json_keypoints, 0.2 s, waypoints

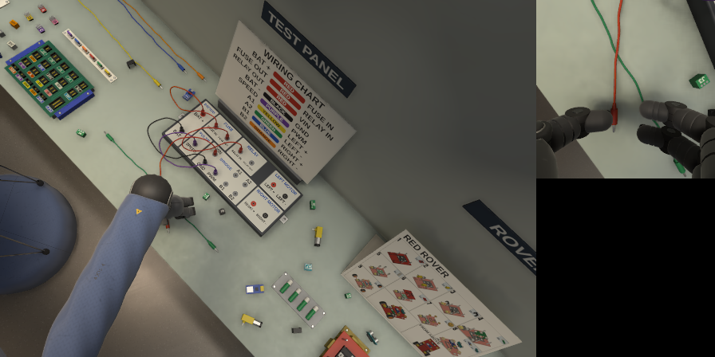R 651 -467 61, 8 5 -100, 94 -34 6, 28, tips 0 -26 158, 15 24 160, -15 24 160. Base. Camera 619 -747 1277, 28 17 -94, 83 -53 15
{"arm": {"points": [641.7, -472.9, 180.2, 629.1, -458.6, 59.3, 673.9, -475.1, 62.1], "thumb": [0.0, -26.0, 158.5], "index": [15.2, 24.4, 160.0], "middle": [-15.2, 24.2, 159.7]}, "base": [0.0, 0.0, 0.000]}

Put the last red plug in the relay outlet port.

{"arm": {"points": [634.8, -474.9, 162.5, 613.6, -466.7, 42.3, 659.0, -481.4, 42.8], "thumb": [0.0, -25.8, 158.9], "index": [15.2, 24.3, 160.3], "middle": [-15.2, 24.0, 160.0]}, "base": [0.1, 0.0, 0.000]}
